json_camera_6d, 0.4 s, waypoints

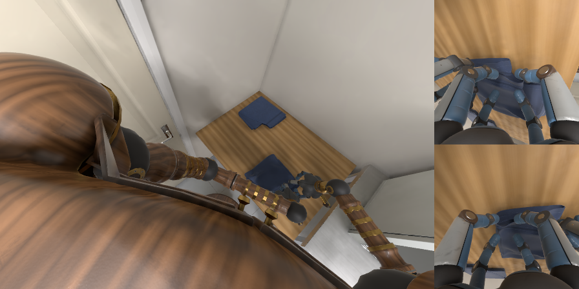R 499 249 902, -8 21 97, -96 -27 -2, 51, tips 0 -36 179, 35 0 178, 0 35 179, -35 0 178. L 383 306 872, 21 10 97, -24 97 -4, 56, tips 0 38 179, 37 0 178, 0 -37 179, -37 0 178. Base. Camera 971, 0 -45 -90
{"right": {"position": [0.499, 0.249, 0.902], "rotation": [-0.262, 0.939, -0.221, -0.962, -0.274, -0.023], "gripper": 0.051, "thumb": [0.000, -0.036, 0.179], "index": [0.035, 0.000, 0.178], "middle": [0.000, 0.035, 0.179], "ring": [-0.035, 0.000, 0.178]}, "left": {"position": [0.383, 0.306, 0.872], "rotation": [0.947, 0.226, -0.227, -0.242, 0.969, -0.044], "gripper": 0.056, "thumb": [0.000, 0.038, 0.179], "index": [0.037, 0.000, 0.178], "middle": [0.000, -0.037, 0.179], "ring": [-0.037, 0.000, 0.178]}, "base": [0.000, 0.000, 0.000]}

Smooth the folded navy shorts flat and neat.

{"right": {"position": [0.498, 0.257, 0.920], "rotation": [-0.260, 0.940, -0.223, -0.962, -0.272, -0.021], "gripper": 0.052, "thumb": [0.000, -0.036, 0.179], "index": [0.036, 0.000, 0.179], "middle": [0.000, 0.035, 0.178], "ring": [-0.036, 0.000, 0.179]}, "left": {"position": [0.381, 0.314, 0.889], "rotation": [0.947, 0.226, -0.229, -0.242, 0.969, -0.044], "gripper": 0.056, "thumb": [0.000, 0.038, 0.179], "index": [0.037, 0.000, 0.178], "middle": [0.000, -0.038, 0.179], "ring": [-0.038, 0.000, 0.179]}, "base": [0.000, 0.000, 0.000]}
